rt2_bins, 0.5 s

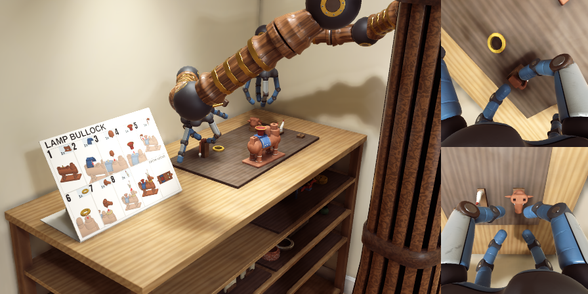R 818 -322 1009, 0 0 -100, 83 -56 0, 54, tips 0 -37 179, 36 0 179, 0 36 179, -36 0 179. L 742 65 938, 6 -33 -94, -98 -19 0, 29, tips 0 25 163, 146 0 157, 0 -24 163, -146 0 158. Base. Camera -652 1270 1654, 68 -63 -37, -67 -74 2

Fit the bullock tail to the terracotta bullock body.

0 128 128 128 128 128 128 185 128 128 128 128 128 128 128 128 128 128 128 128 128 128 126 128 128 128 248 128 122 126 121 128 133 128 136 125 135 128 133 128 128 128
